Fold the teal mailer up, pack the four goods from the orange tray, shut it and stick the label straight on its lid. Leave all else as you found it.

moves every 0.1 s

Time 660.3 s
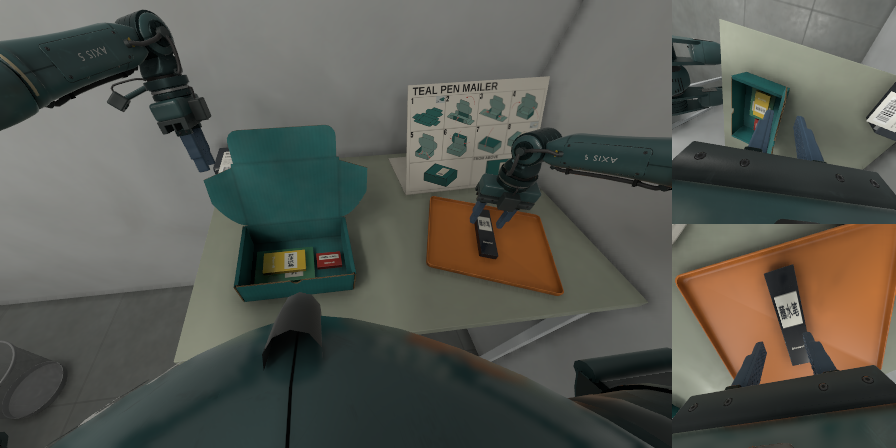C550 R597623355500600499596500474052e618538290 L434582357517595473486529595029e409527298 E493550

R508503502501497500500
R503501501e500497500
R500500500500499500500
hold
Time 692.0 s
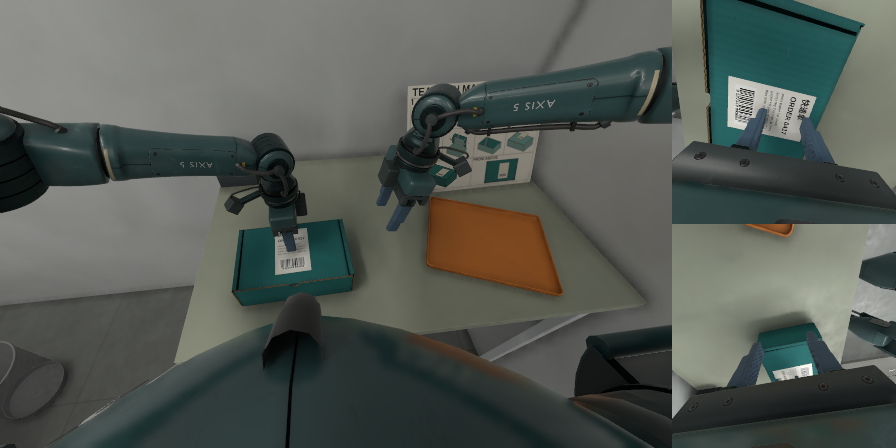C550 R526597338480598496517500401060e599521305 L475616336501600500485500599047e413537300 E493550

L502506485
L501512492
L500506499
L500493500
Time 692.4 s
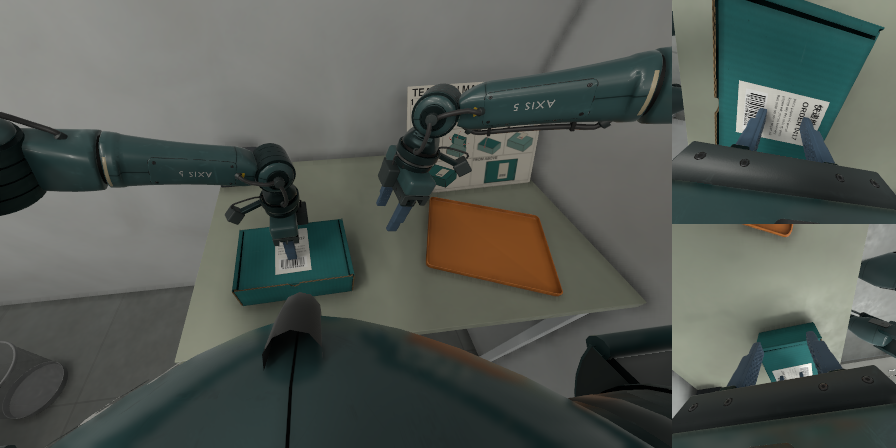C550 R526597338480598496517500401060e599521305 L476618333500600501485499599047e412538300 E493550

L501491495
L502496486
L502506485
L501513492
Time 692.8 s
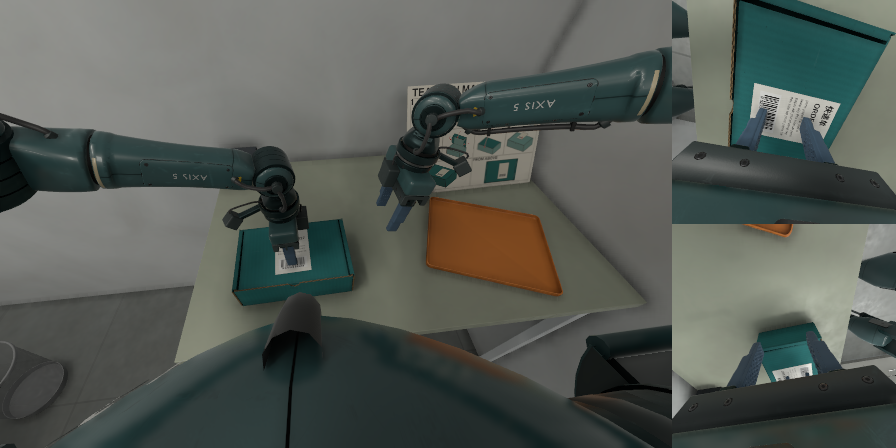C550 R526597338480598496517500401060e599521305 L476618328500600500485500599047e411537300 E493550

L500506498
L500492500499500500513
L495478498
L487463495500500498500
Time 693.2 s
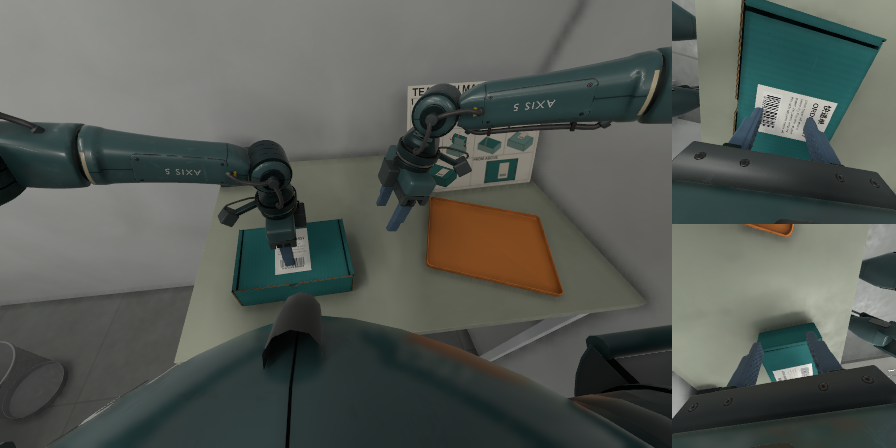C550 R526597338480598496517500401060e599521305 L475612327501600500485500599060e409535299 E493550

L473466493501500496500e468480481
L459478492501500495500e458487472
L450488492501500494500e451496463
L447490492501500494500e453499458
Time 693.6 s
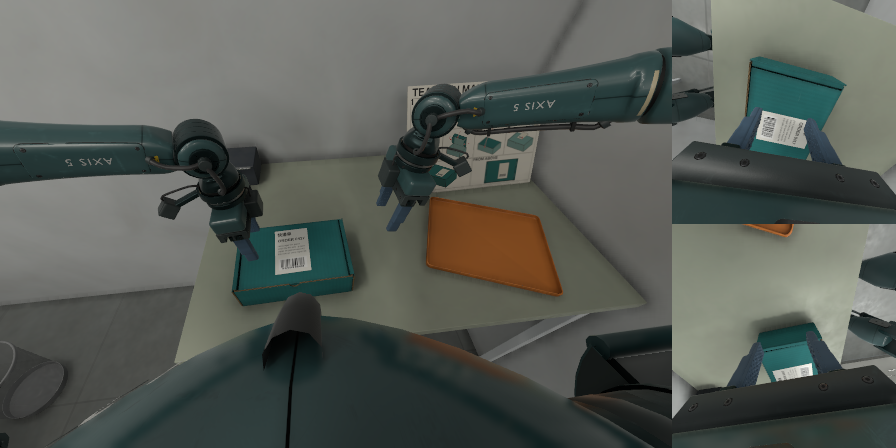C550 R526597338480598496517500401060e599521305 L457603324509600502485499599060e392530287 E493550

L448490492501500494500
L449490492500500494500
L448490492500500494500
L448490492501500494500
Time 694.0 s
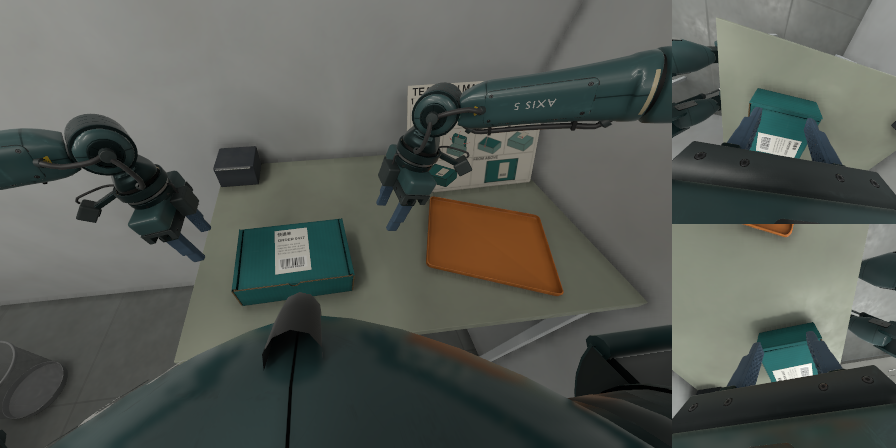C550 R526597338480598496517500401060e599521305 L434598321518598503485500599060e375531267 E493550

L462493494501500496500
L483497497500500498500
L497499500
hold
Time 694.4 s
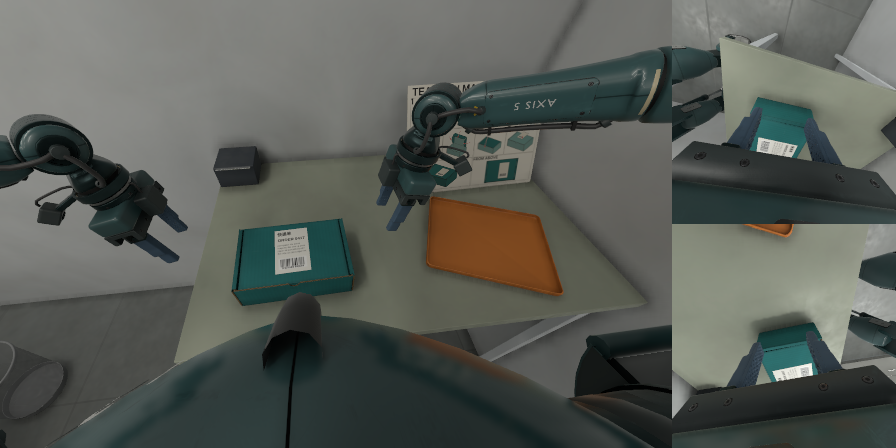C550 R526597338480598496517500401060e599521305 L427597320521598503485500599060e371532257 E493550

hold
hold
hold
hold
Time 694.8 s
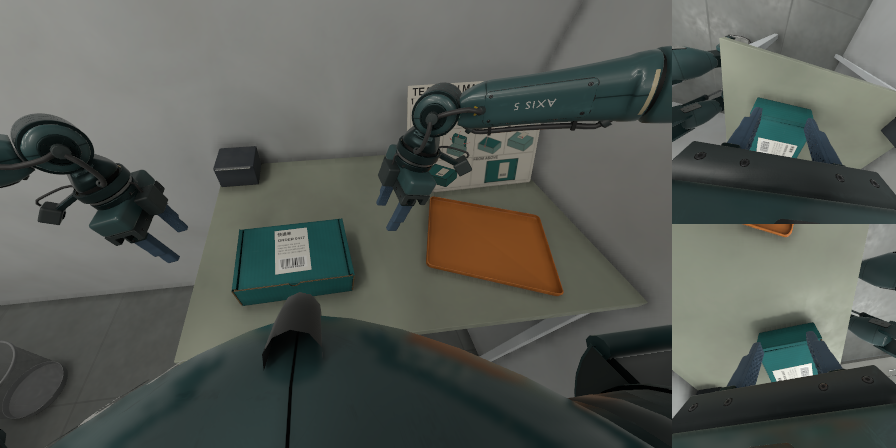C550 R526597338480598496517500401060e599521305 L427597320521598503485500599060e371532258 E493550

hold
hold
hold
hold
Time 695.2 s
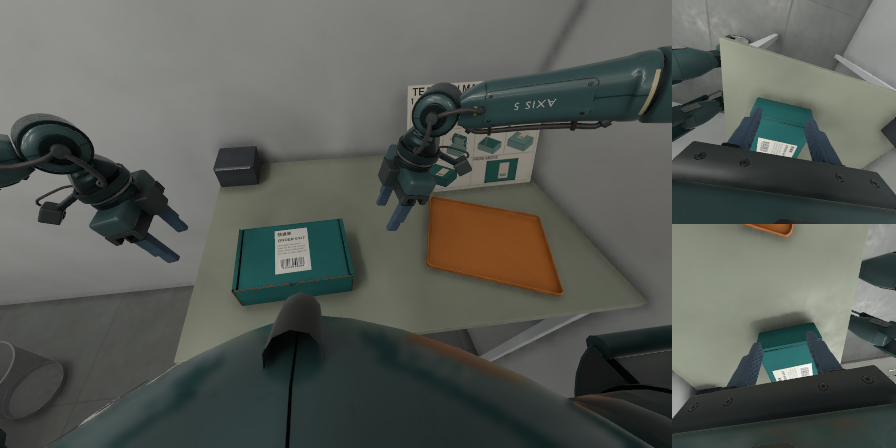C550 R526597338480598496517500401060e599521305 L427597320521598503485500599060e371532258 E493550

done
